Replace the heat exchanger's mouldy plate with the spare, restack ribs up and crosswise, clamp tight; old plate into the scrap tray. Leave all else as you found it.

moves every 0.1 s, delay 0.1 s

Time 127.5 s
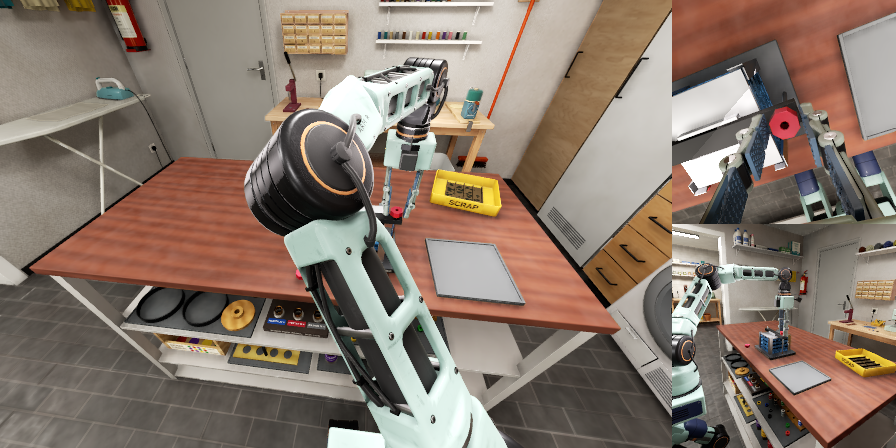C540 R536593370500600500598500479037e492529295 E506540

R499502498499456500500
R500501499500444501500
R500500500501441501500
R500500500501441500500e517486491
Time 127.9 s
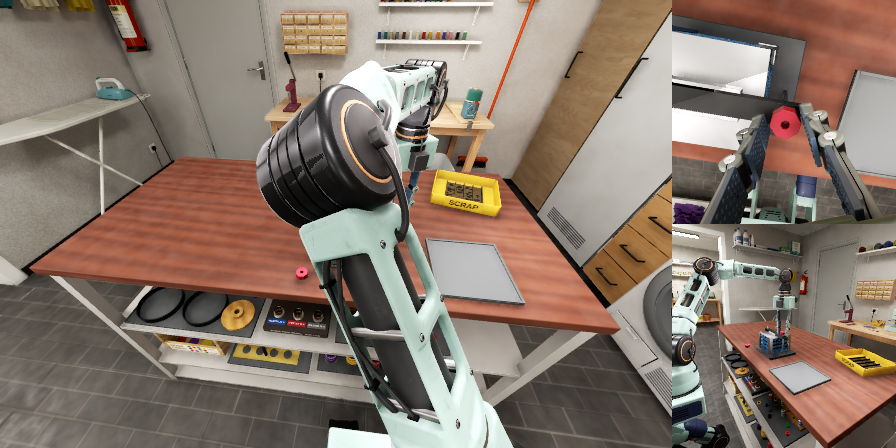C540 R536594370500600499590501543037e497524292 E506540

R500500500500442500500
R500500500500441500500
R501499501501441500500
R500499500501440500500
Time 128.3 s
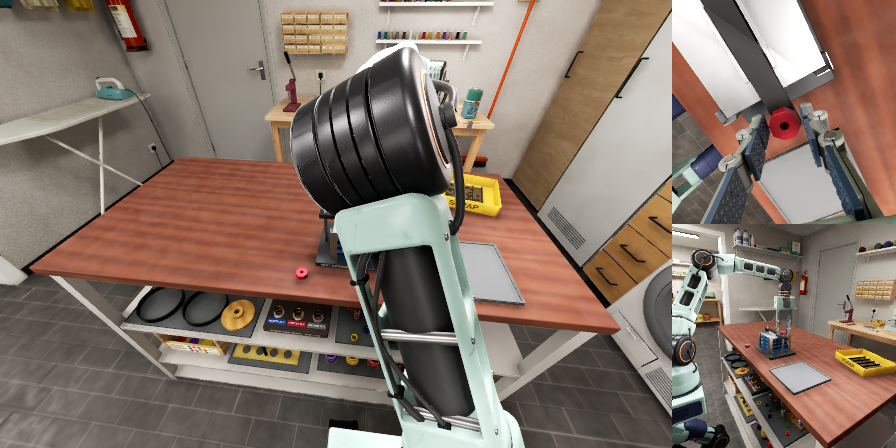C540 R536593370500600499512501599037e507517288 E506540

R500499500500441500500e514493496
R500499500500441500500
R500500501500441500500
R501500500500441500500
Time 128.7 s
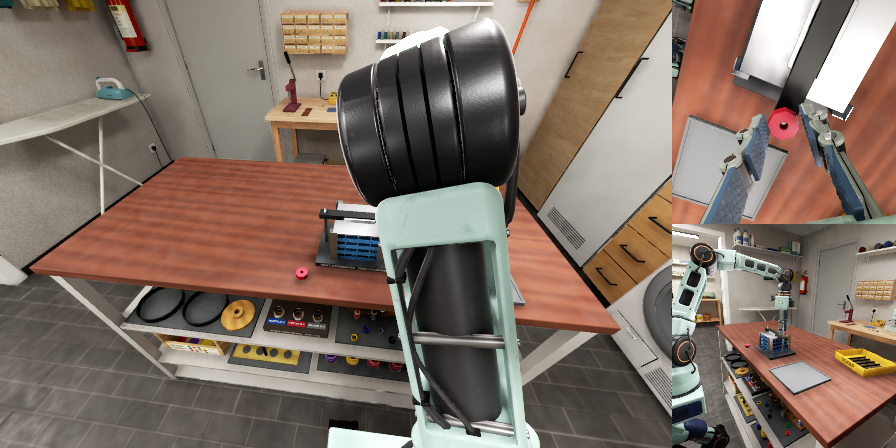C540 R536593370500600499438501579037e512515286 E506540

R500499500500441500500
R500499500500442500500e509497498
R500499501500441500500
R499500501500441500500
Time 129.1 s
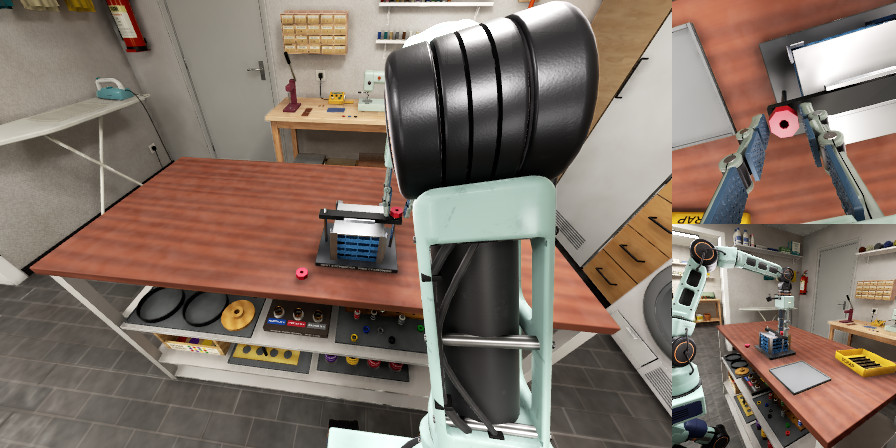C540 R536593370500600499400500502037e518513285 E506540

R501500500500440500500
R501500500500440500500
R500500500500441500500
R500499500500441500500e506499498
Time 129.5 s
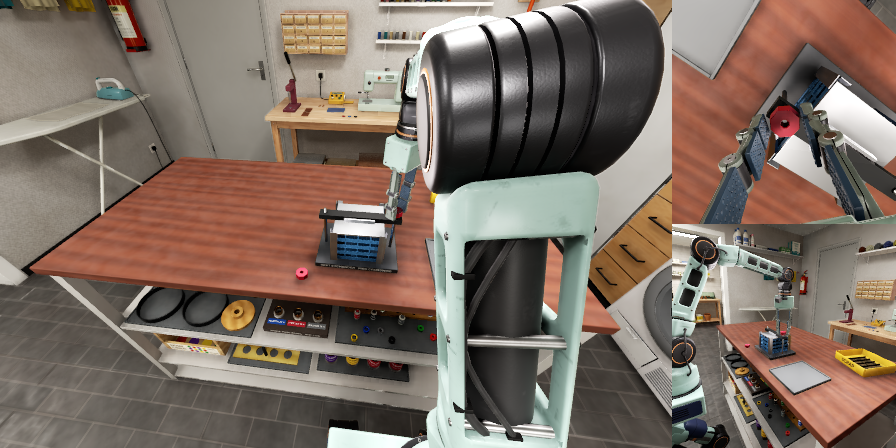C540 R536593370500600499437500422037e522512284 E506540

R500499500500442500500
R500500500500441500500
R500500500500440500500
R500500500500441500500
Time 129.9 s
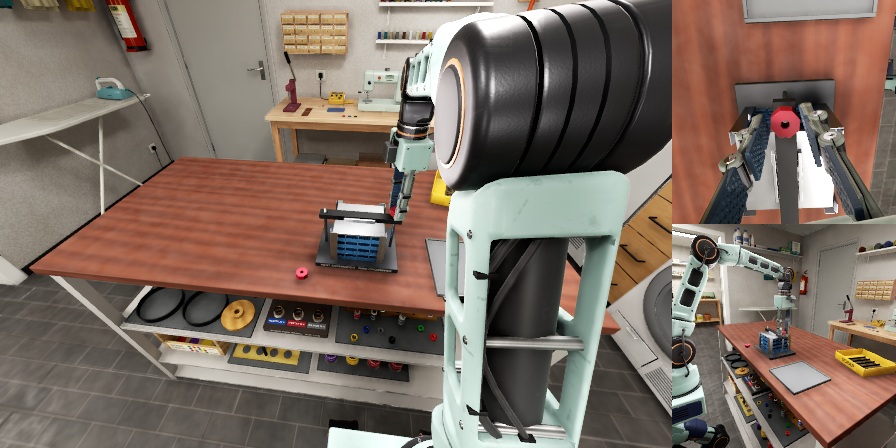C540 R536593370500600499532499405037e527511284 E506540

R500500501500441500500
R500499501500441501500e504499500
R500499500500442500483
R500500499500461500500
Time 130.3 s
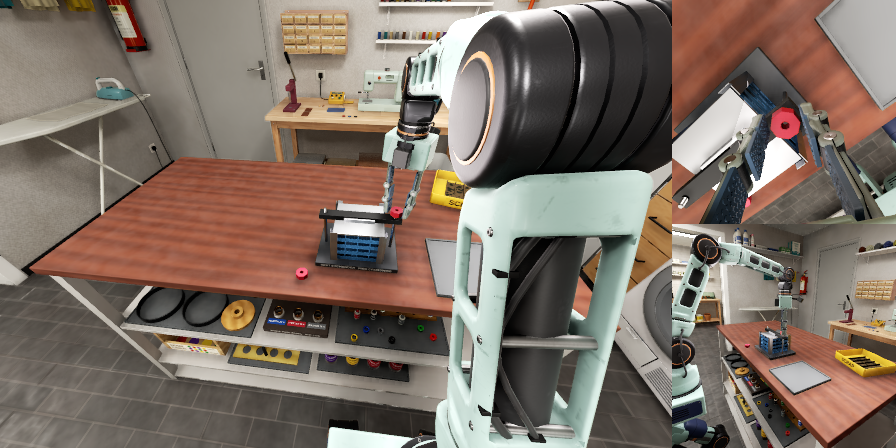C540 R536593371500600499589500455037e529511284 E506540

R501500500500484500500
hold
R500500500
hold
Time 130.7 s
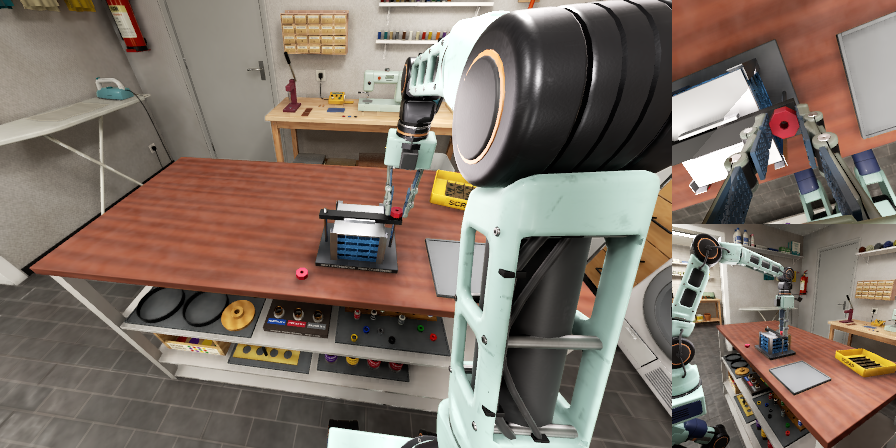C540 R536593370500600499598500478029e530511284 E506540

R500500500500502500500
R500500500500520500500
R500500500500544500500
R500500500500556500500
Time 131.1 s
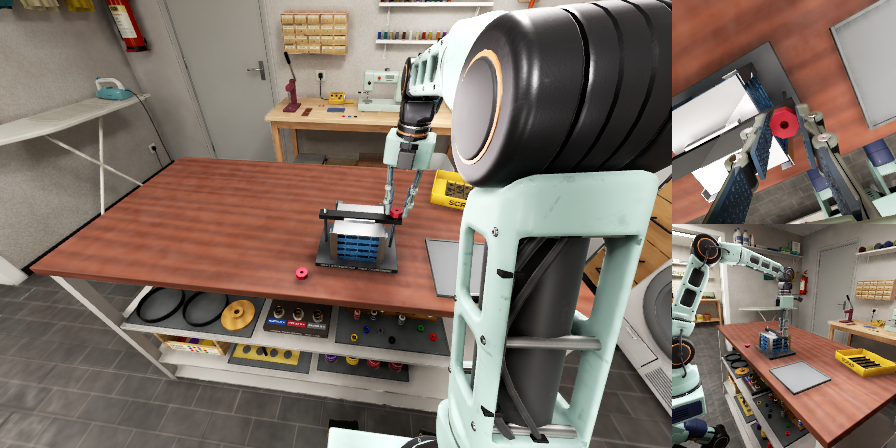C540 R536593370500600499591500458029e529511284 E506540

R500500501500559500500
R500500501500560500500e491502500
R499500501500560500500
R499500501500560500500
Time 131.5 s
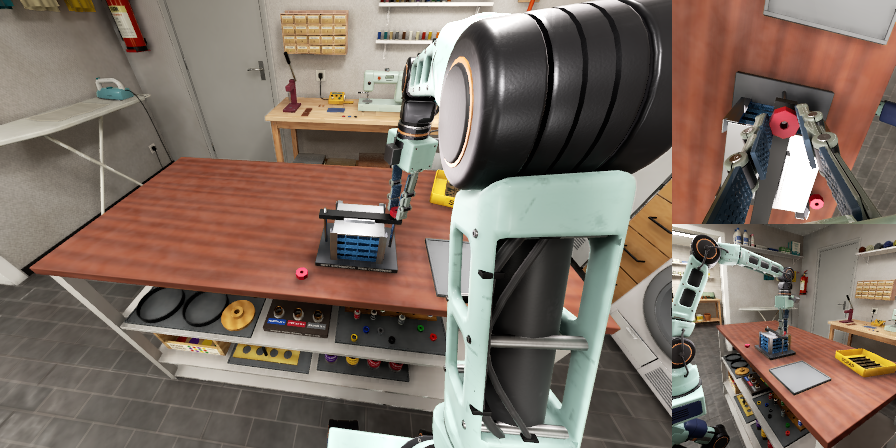C540 R536593370500600499524499403029e527511284 E506540

R499500501500559500500
R499500502500559500500
R499500502500559500500e489502502
R499500502500560500500
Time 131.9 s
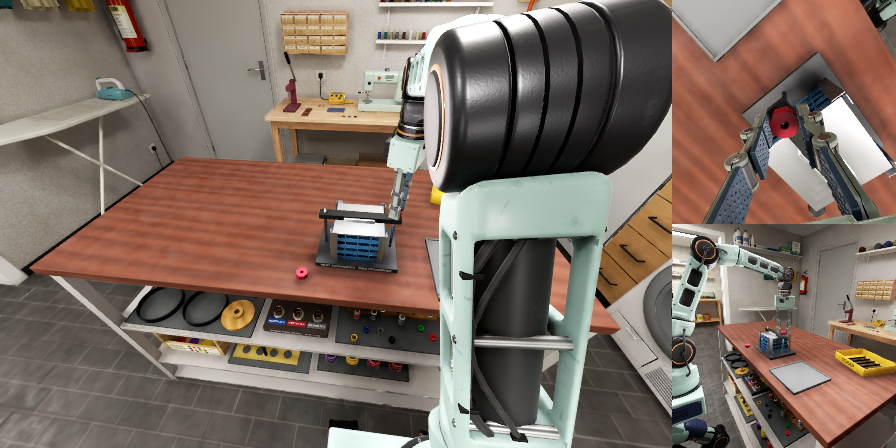C540 R536593370500600499440499420029e524512284 E506540

R499500502500560500500
R499500502501559500500
R500500502501559500500e488504502
R500500502500559500500
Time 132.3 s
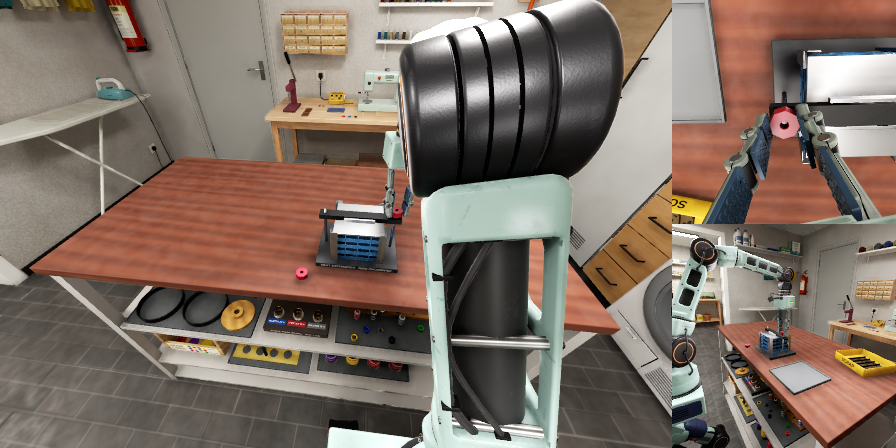C540 R536593370500600499400500498029e519512285 E506540

R500501502500560500500
R501501502500559499500
R501501502500560499500
R501501501500560499500e483507505
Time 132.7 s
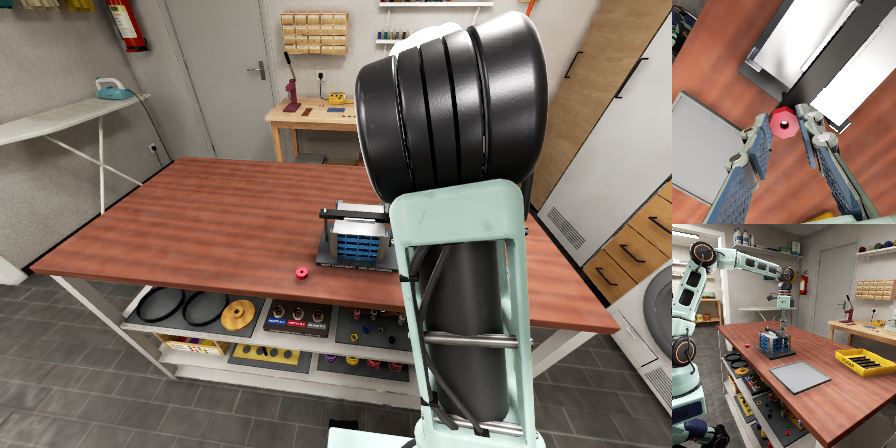C540 R536593370500600499435500576029e514514286 E506540

R501501501500560500500
R501501501500560500500
R501501500499560500500e480511508
R501501500499560500500
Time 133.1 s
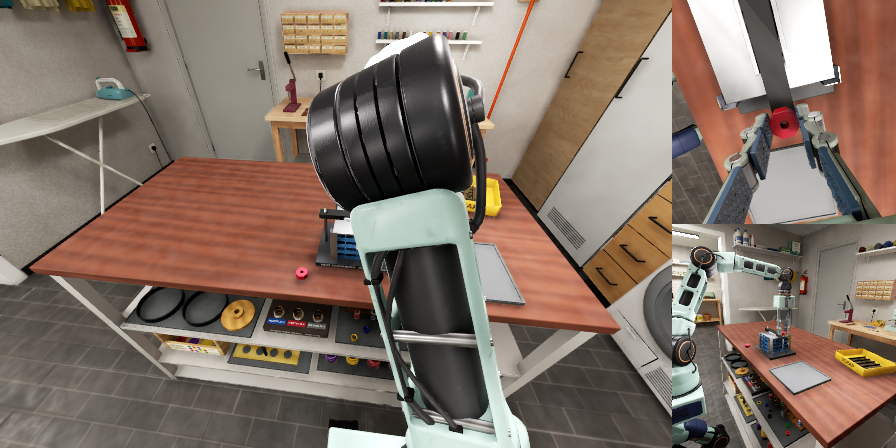C540 R536593370499600500531500595029e505518288 E506540

R501501500499560500500
R501501499499559500500
R501501499499559500500e481517512
R501501499499560500500
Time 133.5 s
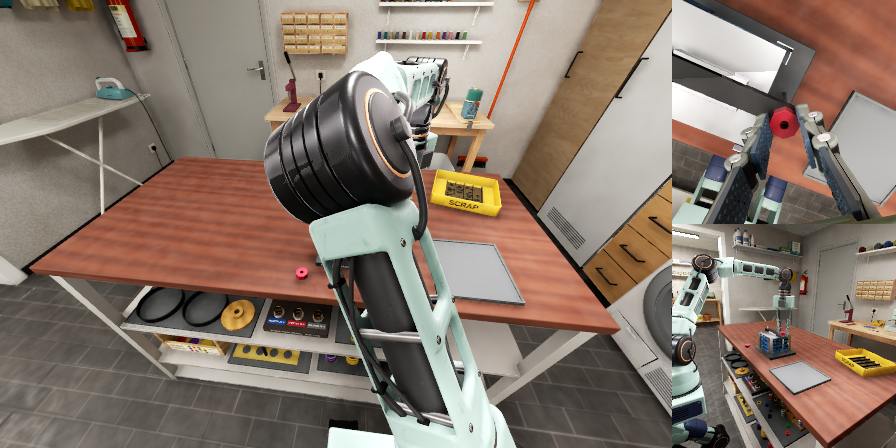C540 R536593370500600500594500534029e497524292 E506540

R500501499499557501500
R500501499499538501500
R500501499499515501500
hold
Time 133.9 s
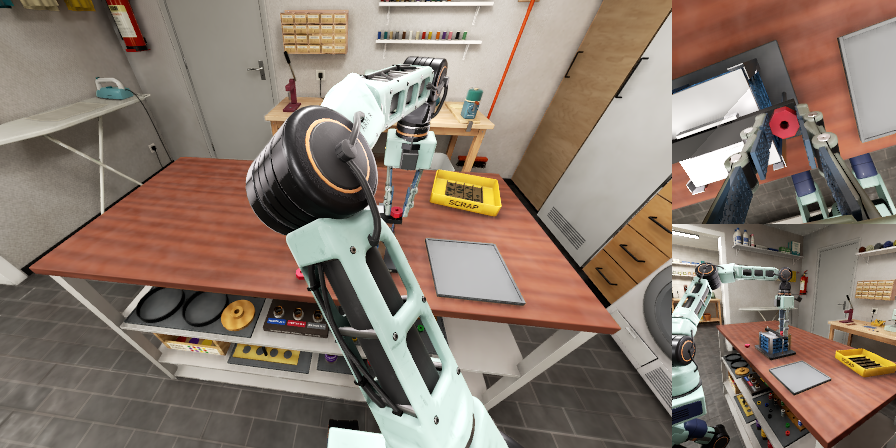C540 R536593371501600500598499479029e492529294 E506540

hold
R500501499499500501510
R500501499499500501508
hold
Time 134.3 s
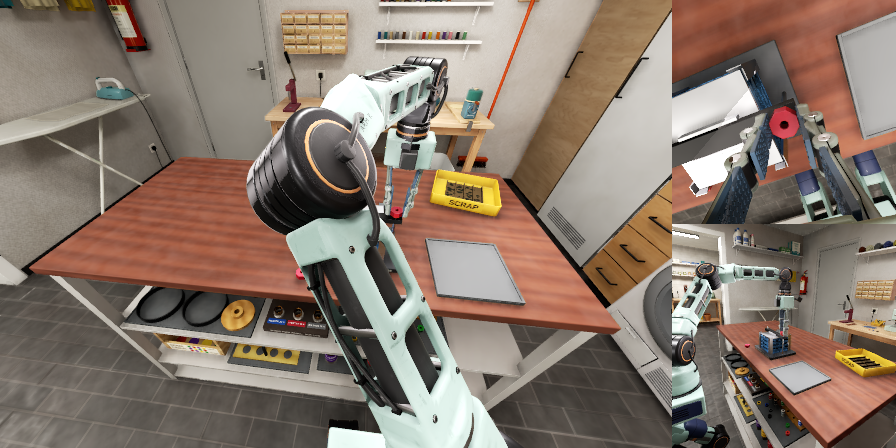C540 R536593370500600499597500477032e492529295 E506540

hold
R499500500500498500500
R500500500500479500500
R500500500500456500500
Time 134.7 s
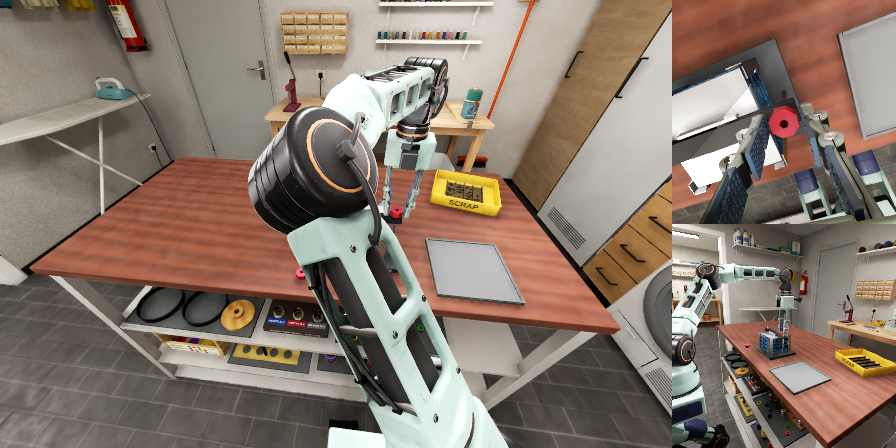C540 R536593370500600499600500490037e494528294 E506540

R501499500501444500500e515485491
R500499500501441500500
R500500500500440500500
R501500500500441500500
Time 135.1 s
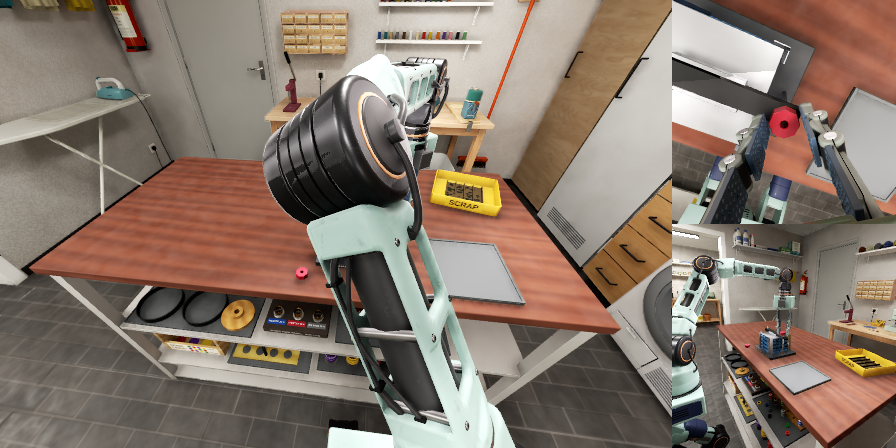C540 R536593370500600499579500562037e499523291 E506540

R500500500500441500500
R500499500500441500500e516490494
R500499501500441500500
R500500500500441500500
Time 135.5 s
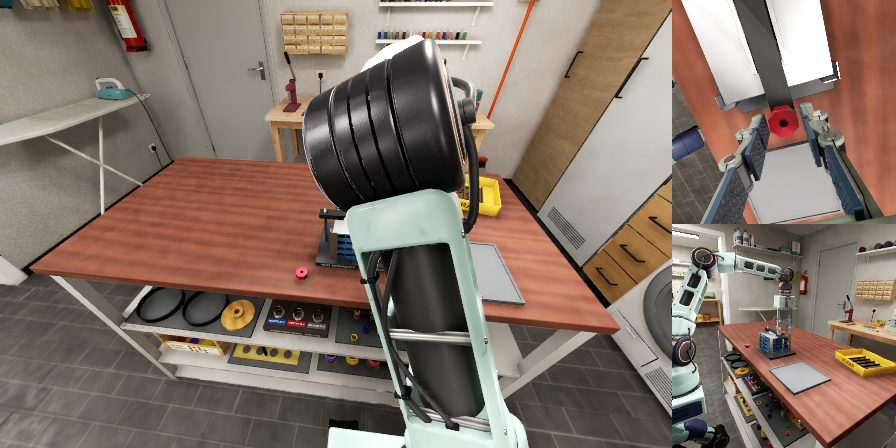C540 R536593370500600499490501599037e509517288 E506540

R500500500500441500500
R500500500500441500500e513495496
R500500501500441501500
R500500500500440501500
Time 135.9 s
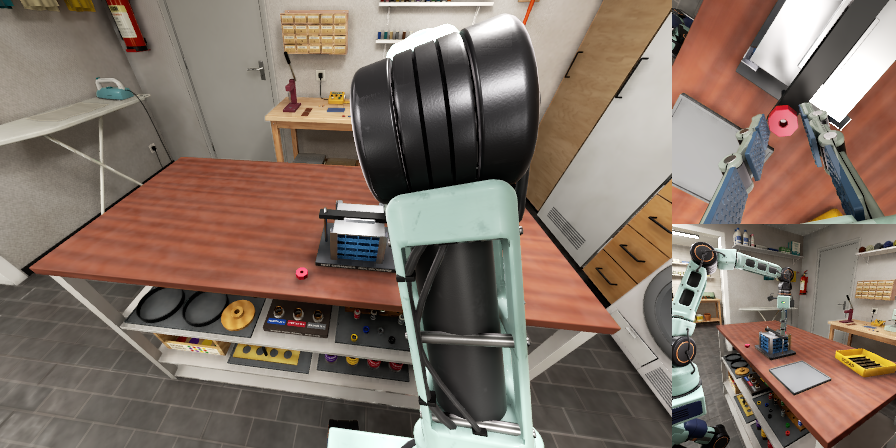C540 R536593370501600499423501563037e514514286 E506540

R501499500500441500500
R500500500500441500500
R500500500500440500500e508497498
R500500500500441500500
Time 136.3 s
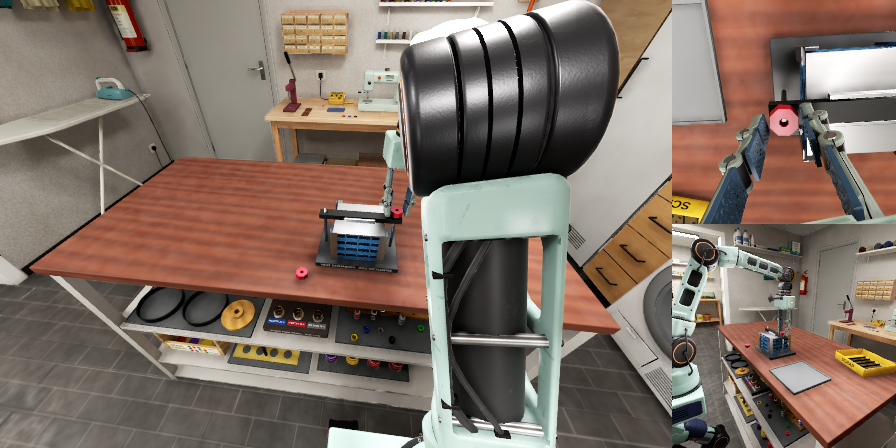C540 R536593371500600499405500468037e520512285 E506540

R500500500500441500500
R501500500500441500500
R500500500500440500500
R499500500500440500500
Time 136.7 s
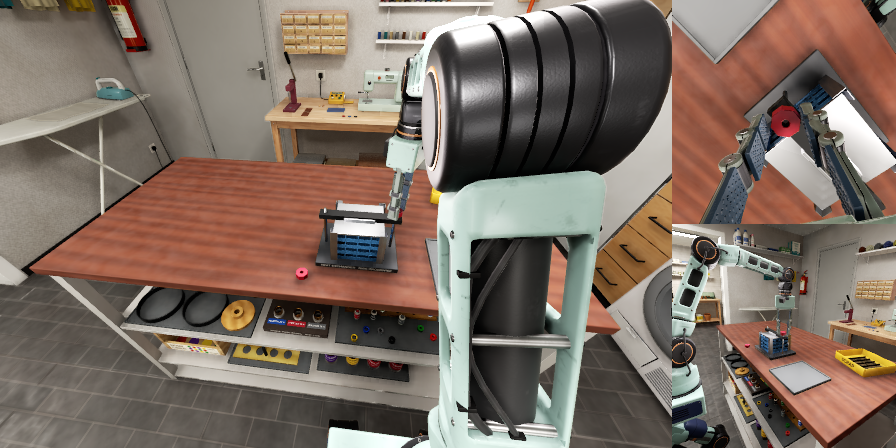C540 R536593371500600499455499411037e523512285 E506540

R500500500500441500500e505499499
R500500500500441501500
R500500500500441500500
R501499501501441500500
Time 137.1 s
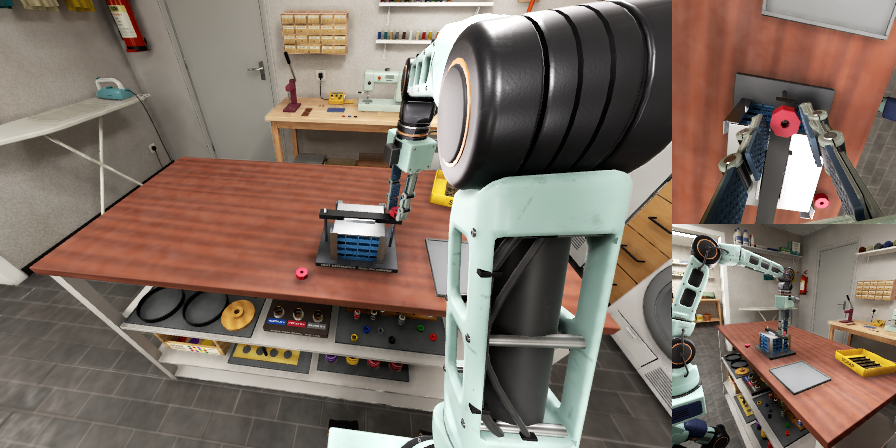C540 R536593371500600499542499409037e527511284 E506540

R499500500500440500500
R500500500500443500483
R500500500500461500500
R500500500500484500500
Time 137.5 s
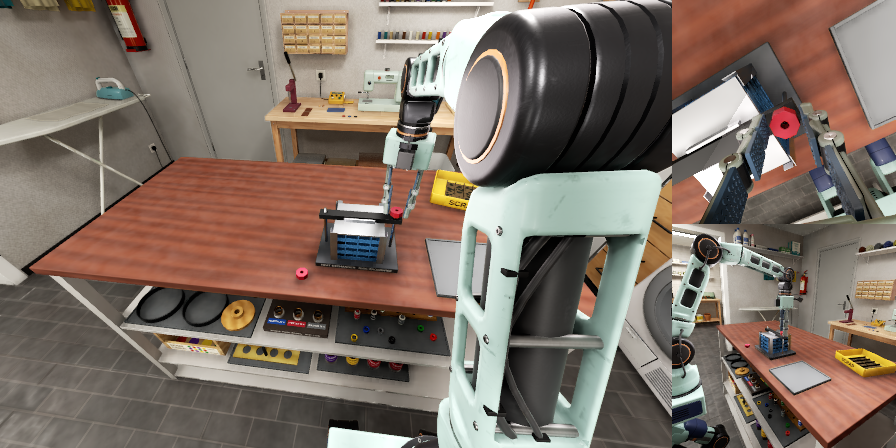C540 R536593371500600499596500472035e530511284 E506540

hold
R500500500
hold
R500500500500502500500
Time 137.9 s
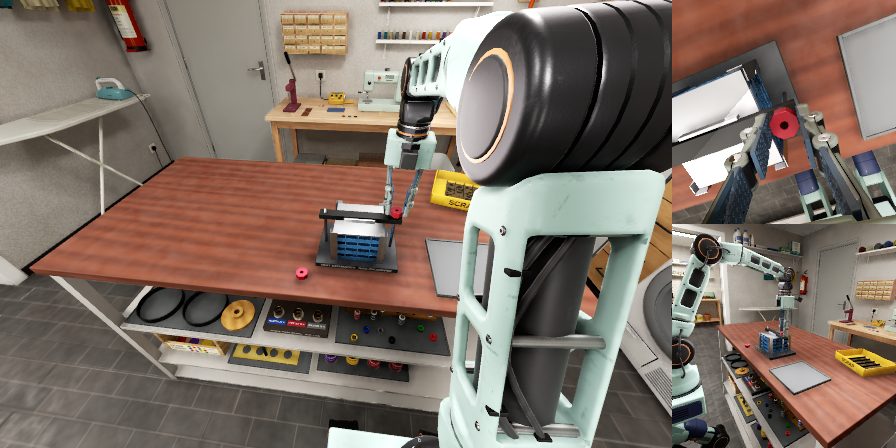C540 R536593371500600499598500479029e530511284 E506540

R500500500500521500500e494501500
R500500500500544500500
R500500500500556500500
R499500500500558500500
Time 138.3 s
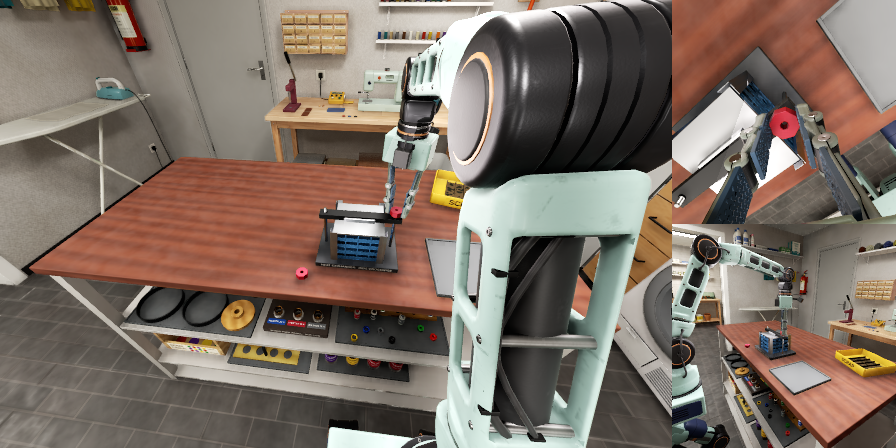C540 R536593371500600499572500431029e528511284 E506540

R499500500500559500500
R499500501500560500500
R499500501500559500500e490501501
R498500501500559500500
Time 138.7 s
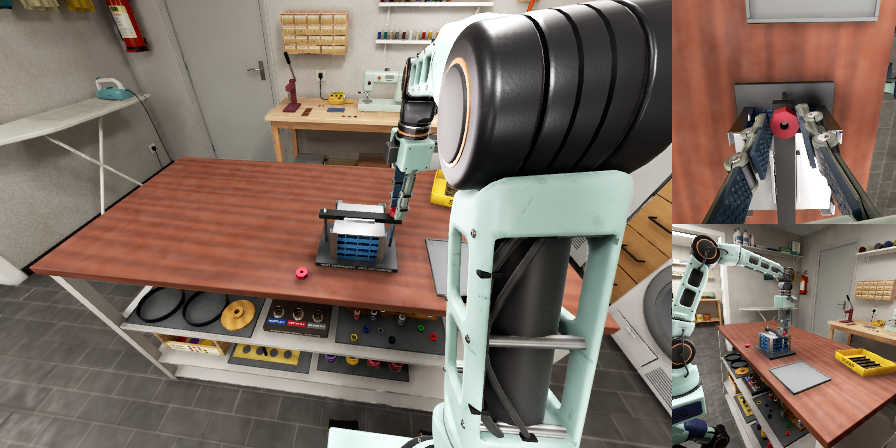C540 R536593370500600499502499400029e526511284 E506540

R498500502500559500500
R498500502500559500500
R499500502501559500500
R499500502501560500500e489503502
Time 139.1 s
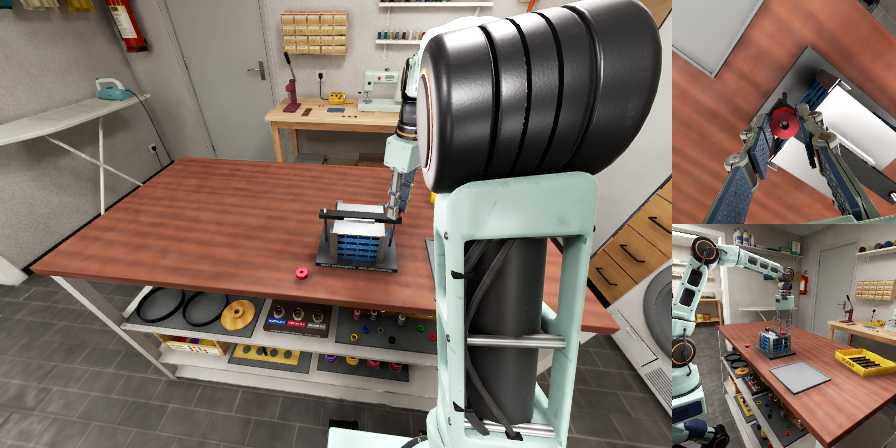C540 R536593370501600499423500436029e522512285 E506540

R499500502501560500500
R500500503501560500500
R500500502501559500500
R500501502500559500500e486504503
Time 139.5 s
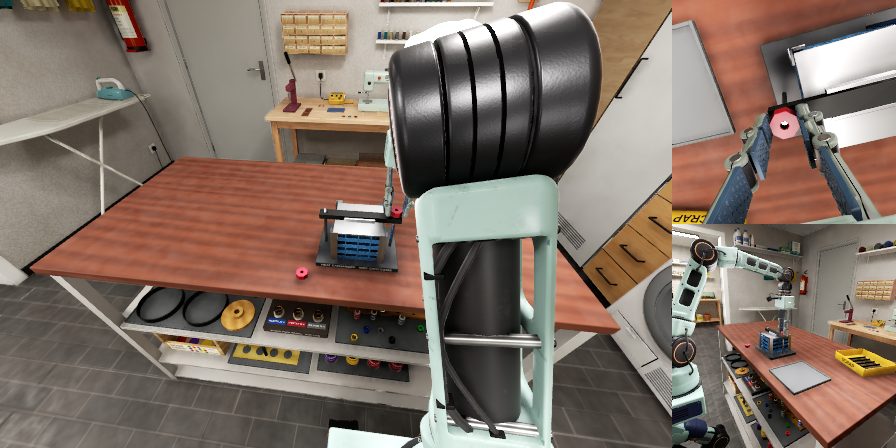C540 R536593370500600499402500520029e518513285 E506540

R501501502500559500500
R501501502500560500500
R502501501500560499500e484507504
R502501501500560499500
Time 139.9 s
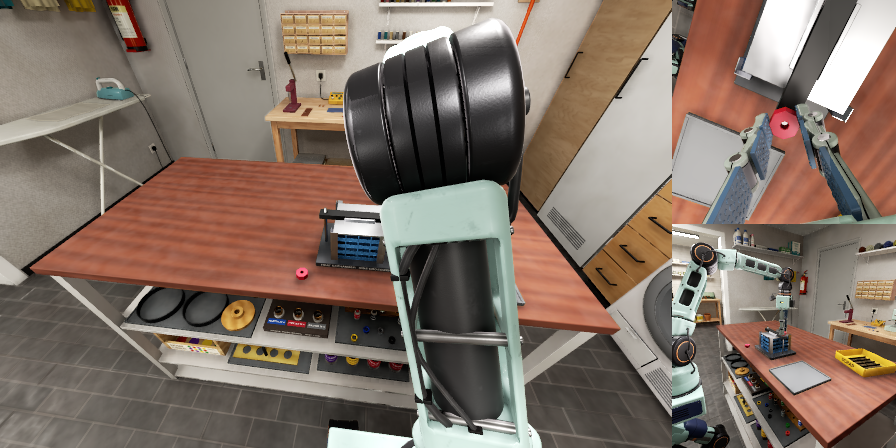C540 R536593371499600499465500594029e511516287 E506540

R502501500500559499500
R502501500500560499500e481510506
R502501499499560500500
R502501499499559500500
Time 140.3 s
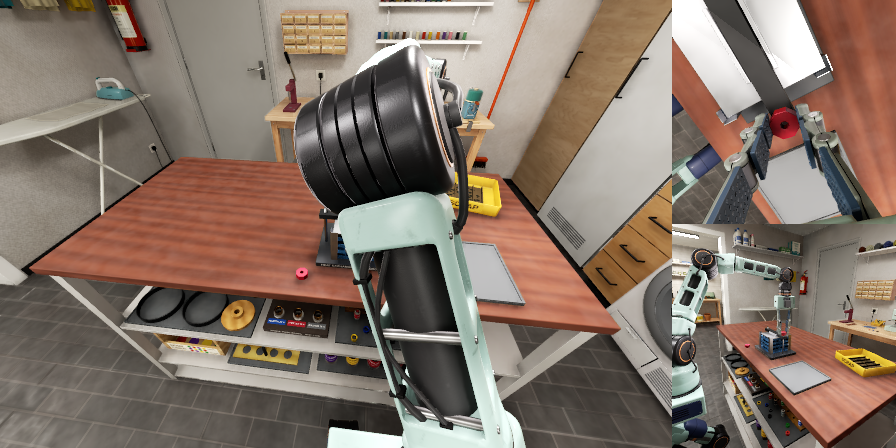C540 R536593371499600500542500591029e505518289 E506540

R502501499499560500500e480515509
R502501498499560500500
R501501498499559500500
R501501498499557500500
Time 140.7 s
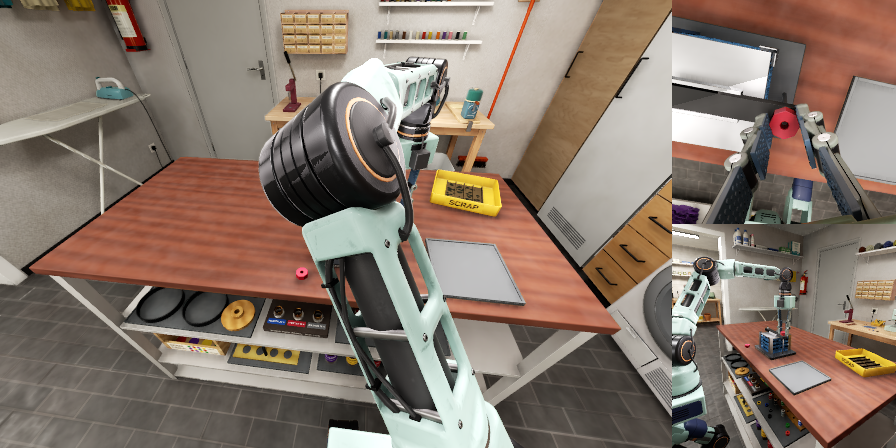C540 R536593371500600501597500524029e497524292 E506540

R500501498499539500500
hold
R500501498499503501500
hold
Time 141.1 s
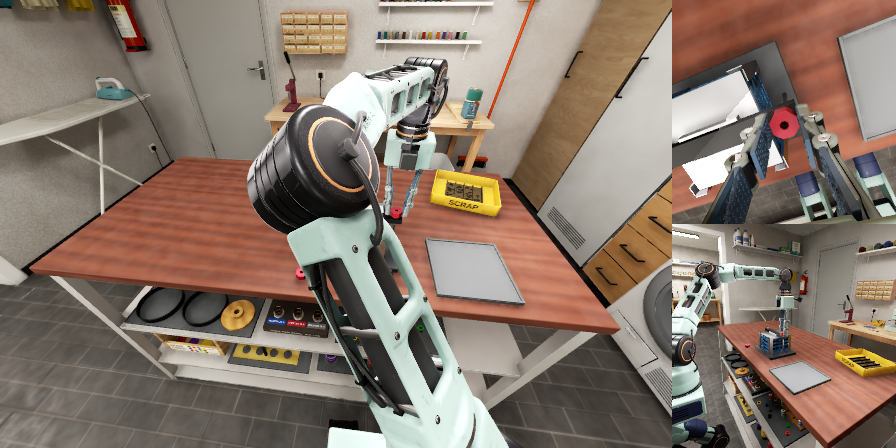C540 R536593371500600501598500478029e493528294 E506540

R500500500500500500500
hold
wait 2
R500500500500499500518
hold
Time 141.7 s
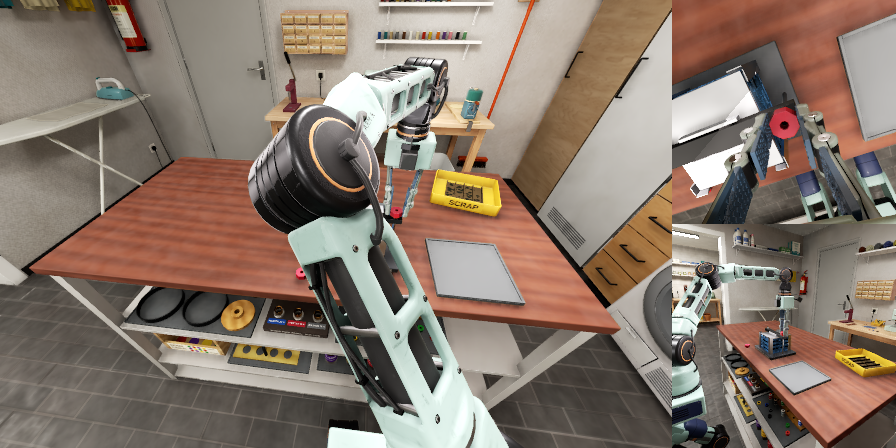C540 R536593371500600500597500478029e493528295 E506540

R500500500500500500500
hold
hold
R499494499499499500500
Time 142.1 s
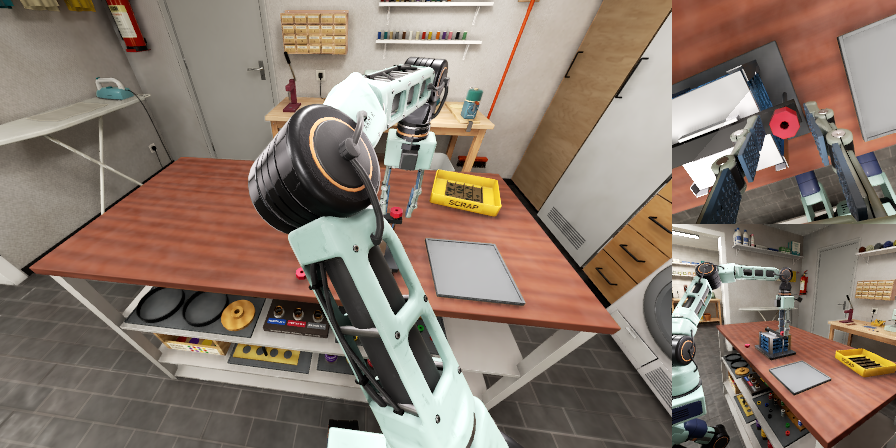C540 R536593371500600500598500478047e493528295 E506540

R498485497499498500500
R491483494500491500500
R479488491500480500500
R466494487500468500500
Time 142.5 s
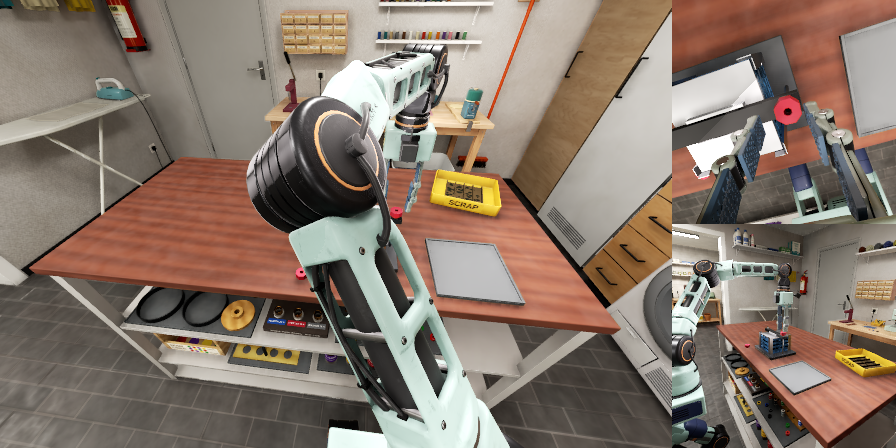C540 R533587369500600500599500488047e493526293 E506540

R457498483500459500500
R452500481500453500500
R450501481499452500500
R450500480499452500500e504488471
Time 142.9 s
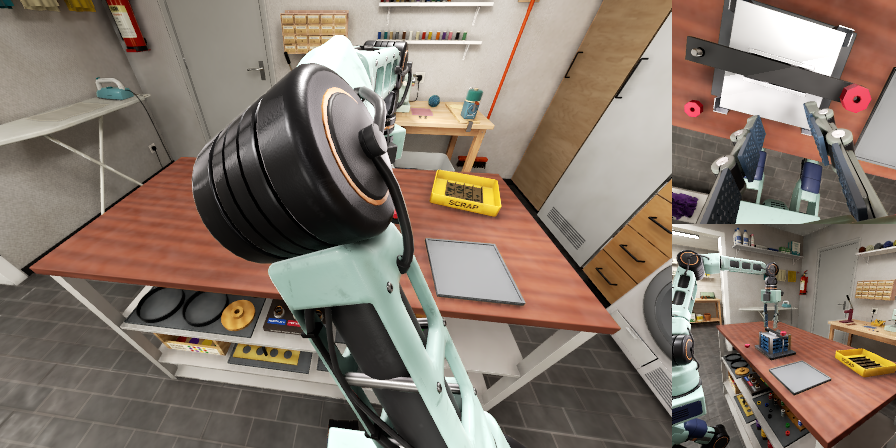C540 R511587361500600500582500558047e493518275 E506540

R450500480500451501500e506489474
R450500480500451501500
R450500480500452501500
R453503482499451500500
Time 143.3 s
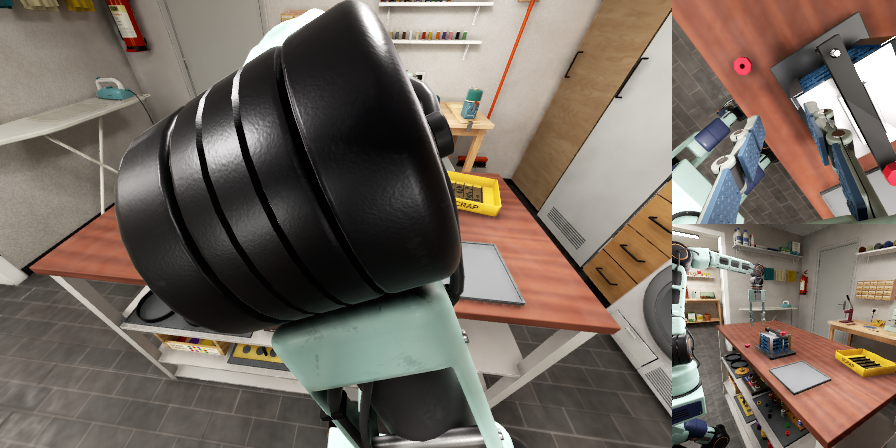C540 R489587352500600500521500598047e496513264 E506540

R461507485500452500500
R472516489500452501500
R484526493500450501500
R493533498500449501500e502500506
